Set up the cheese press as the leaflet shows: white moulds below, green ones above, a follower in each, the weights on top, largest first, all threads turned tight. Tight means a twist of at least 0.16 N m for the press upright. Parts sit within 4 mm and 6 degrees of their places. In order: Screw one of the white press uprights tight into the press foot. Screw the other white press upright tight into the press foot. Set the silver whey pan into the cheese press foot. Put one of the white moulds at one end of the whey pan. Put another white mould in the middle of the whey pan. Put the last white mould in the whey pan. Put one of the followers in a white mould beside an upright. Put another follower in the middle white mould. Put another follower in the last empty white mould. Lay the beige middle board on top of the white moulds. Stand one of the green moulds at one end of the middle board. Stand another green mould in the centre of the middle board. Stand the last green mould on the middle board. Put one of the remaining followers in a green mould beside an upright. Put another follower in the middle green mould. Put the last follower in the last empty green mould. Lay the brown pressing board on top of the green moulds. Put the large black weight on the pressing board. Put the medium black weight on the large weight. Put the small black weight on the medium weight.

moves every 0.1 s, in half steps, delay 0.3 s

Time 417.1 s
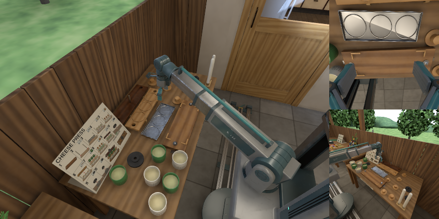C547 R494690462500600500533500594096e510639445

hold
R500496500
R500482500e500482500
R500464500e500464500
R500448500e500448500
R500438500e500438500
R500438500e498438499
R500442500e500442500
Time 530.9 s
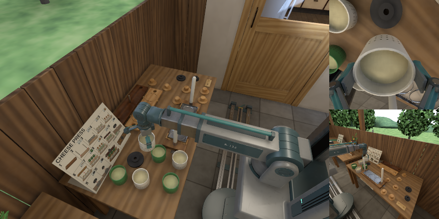C547 R473708388500600499465501594090e497651380

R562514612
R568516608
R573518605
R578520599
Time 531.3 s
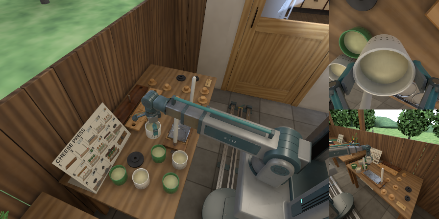C547 R481709410500600499465501594090e503652399

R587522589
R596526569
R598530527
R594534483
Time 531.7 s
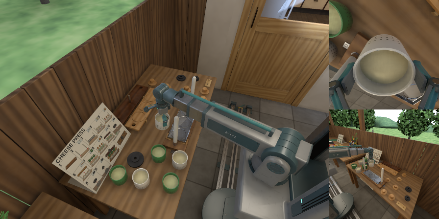C547 R495713432500600499465500594090e513655415

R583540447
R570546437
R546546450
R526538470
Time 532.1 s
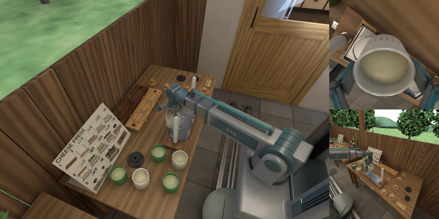C547 R512719436500600500465500594090e528659419

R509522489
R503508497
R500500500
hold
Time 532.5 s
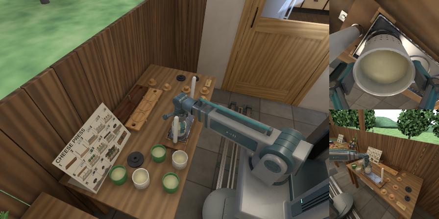C547 R520728427500600500465500594090e537666410

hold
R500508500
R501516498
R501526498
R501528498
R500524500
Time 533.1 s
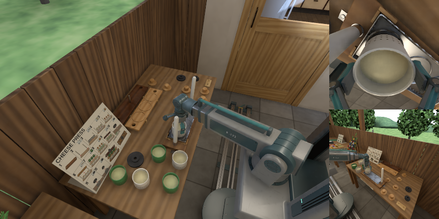C547 R520729427500600500465500594090e538667410

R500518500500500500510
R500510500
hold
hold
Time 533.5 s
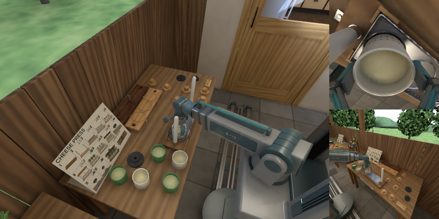C547 R520733427500600500465500594090e538671410

hold
hold
R500486500
R502470501
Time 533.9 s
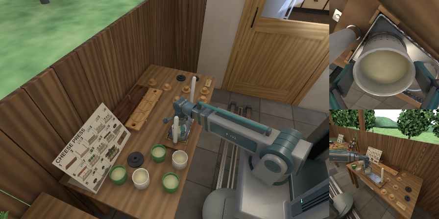C547 R520735427500600500465500594096e537672410

R500440503
R499414507
R493394515
R482390527
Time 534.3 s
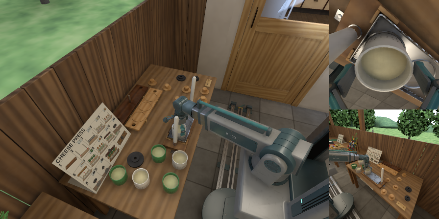C547 R520732427500600500465500594096e538670410

R458406543
R432430555
R404468550
R391502535
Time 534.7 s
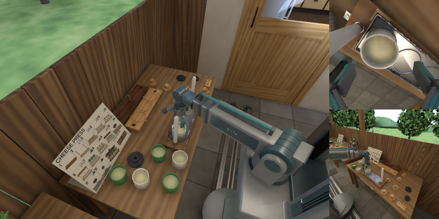C547 R518713430500600500465500594096e537657412

R389530515
R400546503
R428546498
R457538497
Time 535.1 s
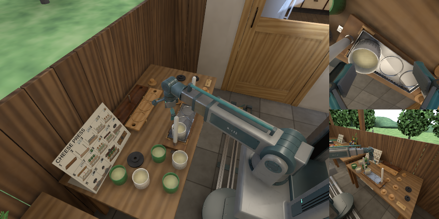C547 R502708438500600500465500594096e523650421

R483522498
hold
hold
hold
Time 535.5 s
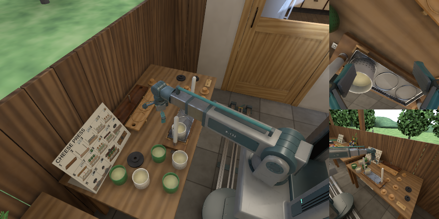C547 R490715438501600500465500594096e509657422

hold
B500507500
B500518500
B500531500
R498498496 B500543500
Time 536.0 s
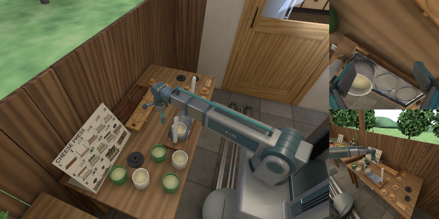C547 R490717438500600500465500594096e509658422

B500553500
B500559500
B500563500
B500564500
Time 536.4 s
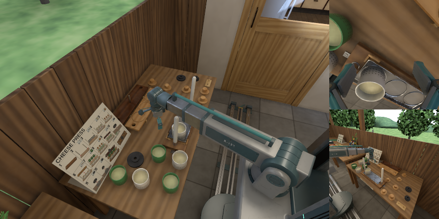C547 R485717424500600500465500594096e505658411

B500562501
B500558501
B500551500
B500542500
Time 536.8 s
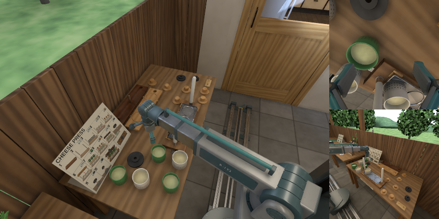C547 R475716398500600500465500594096e496658386

B500531500
B500518500
hold
hold
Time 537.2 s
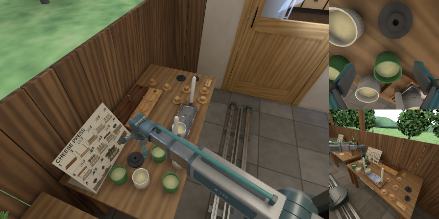C547 R468716378500600500465500594096e488658364

hold
hold
R498500499
hold
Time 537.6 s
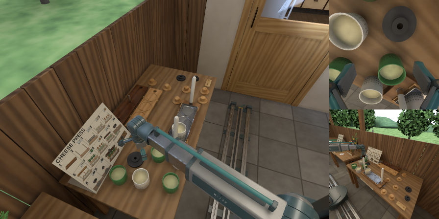C547 R468716376500600500465500594096e487658360

hold
hold
R499506492
R499512480
R497526461
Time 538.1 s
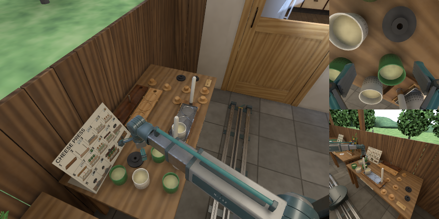C547 R467716376500600500465500594096e487658360

R496538441
R496550422
R495556414
R497556415
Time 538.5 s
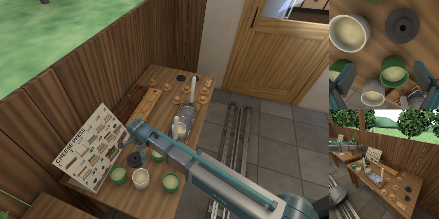C547 R467718374500600500465500594096e487659357

R497552424
R497538442
R499526462
R499514480
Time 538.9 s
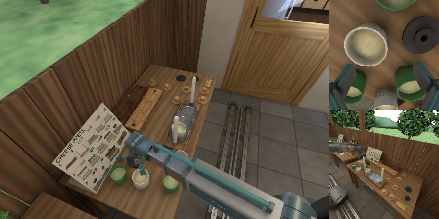C547 R466727360500600500465500594096e487667345

hold
hold
hold
R500508500
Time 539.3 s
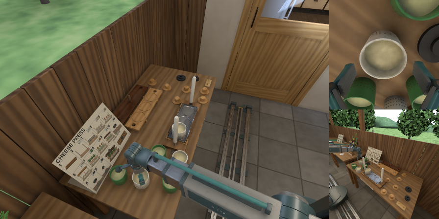C547 R466733350500600500465500594096e487672338

R500520500
R500534500
R499544502
R500542500
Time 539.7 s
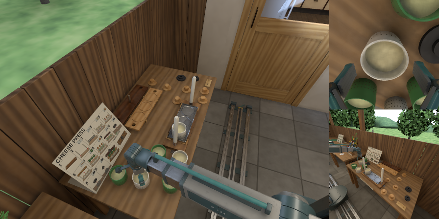C547 R466735350500600500465500594096e487672337

R500534500
hold
R500508500
hold
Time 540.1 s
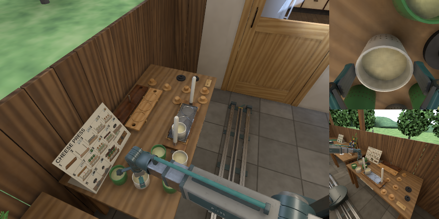C547 R466742350500600500465500594096e487678338

R500500500500500500460
R500500500500500500460
R500500500500500500460
R500500500500500500460
R500500500500500500490
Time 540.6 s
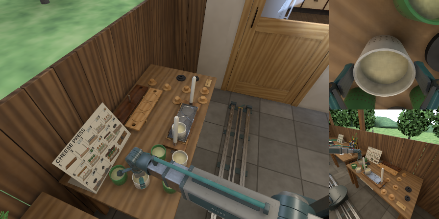C547 R466743350500600500465500594096e487680338

R500500500500500500490
R500500500500500500490
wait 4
R502486501
R502470507
R504440522
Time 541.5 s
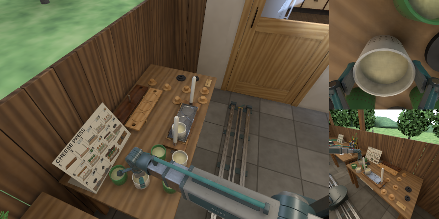C547 R466743350500600500465500594089e487680338

R509418539
R513402559
R517400573
R521406586
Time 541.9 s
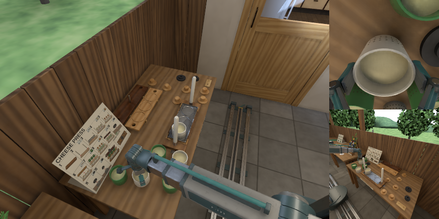C547 R466737352500600500465500594089e487676339

R523416596
R528430606
R531442611
R534454617
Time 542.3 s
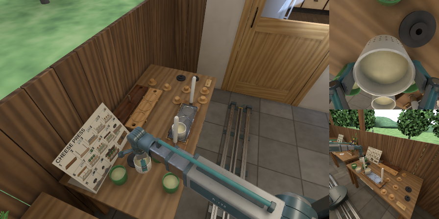C547 R469722363500600500465500594089e489662349

R534462619
R536470621
R537476622
R544478620
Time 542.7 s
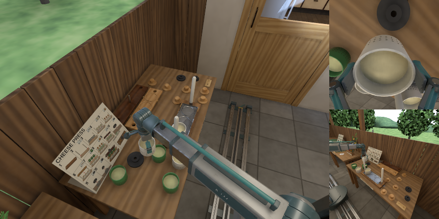C547 R475710385500600500465500594089e493653366

R551478618
R560478615
R566476610
R574474604
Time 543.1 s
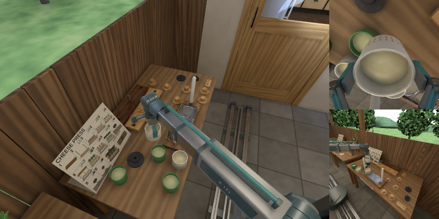C547 R481706404500600500465500594089e497649386

R581472596
R590470588
R597470581
R601476576
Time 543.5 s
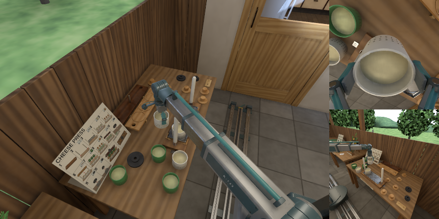C547 R494702427500600500465500594089e506646404

R603490573
R599518566
R589550559
R570582547
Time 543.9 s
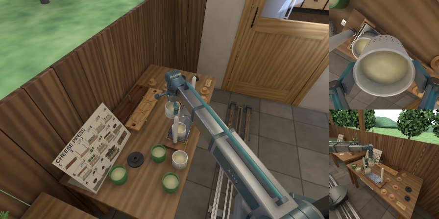C547 R511697441500600500465500594089e520642417

R549604535
R531612522
R519608511
R509586505
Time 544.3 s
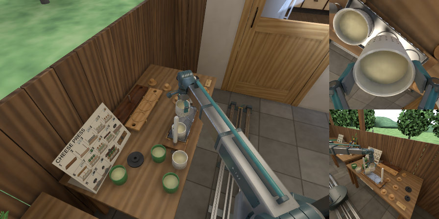C547 R526707451500600500465500594089e534648427

R504558501
R500530500
hold
hold
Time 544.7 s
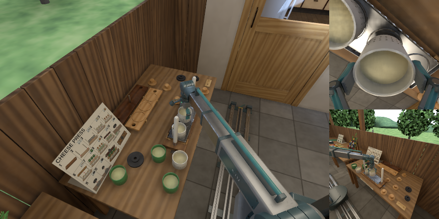C547 R529726454500600500465500594089e537665430

hold
R500506500
R500516500
R500524500
R500528497
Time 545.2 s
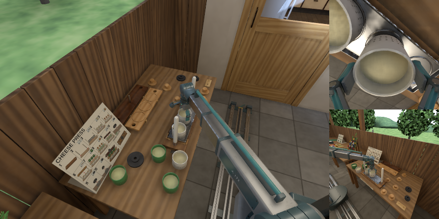C547 R529728454500600500465500594089e537668430

R500524497
R500518500500500500510
R500510500
R500504500
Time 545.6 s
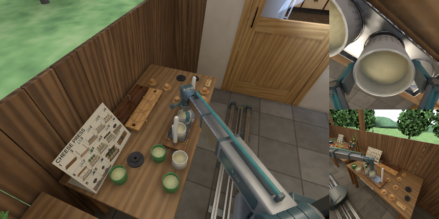C547 R529732454500600500465500594089e537672430

hold
hold
hold
R500486500
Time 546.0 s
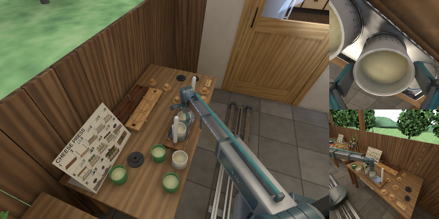C547 R529735454500600500465500594096e537674430

R500466500
R501432496
R503408484
R511408454
R517428422
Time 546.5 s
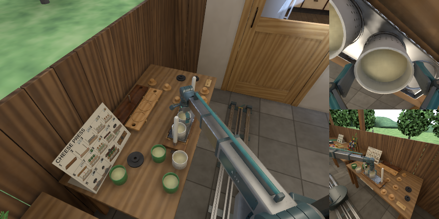C547 R529733454500600500465500594096e537672430

R523464393
R525492379
R526516372
R527526370
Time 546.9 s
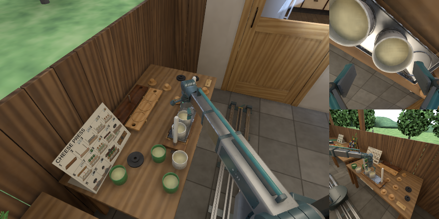C547 R531718447500600500465500594096e539659423

R526530372
R523532372
R512536373
R498538374
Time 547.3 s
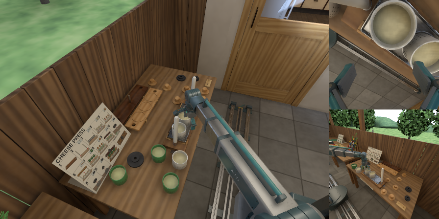C547 R535718425500600500465500594096e544659401

R474540380
R449540390
R428538406
R418534424
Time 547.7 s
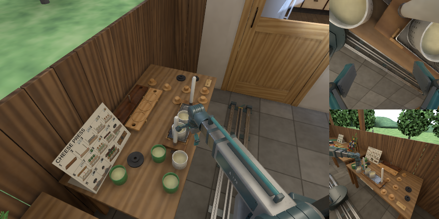C547 R538724405500600500465500594096e547664379

R428526446
R448518466
R472510484
hold
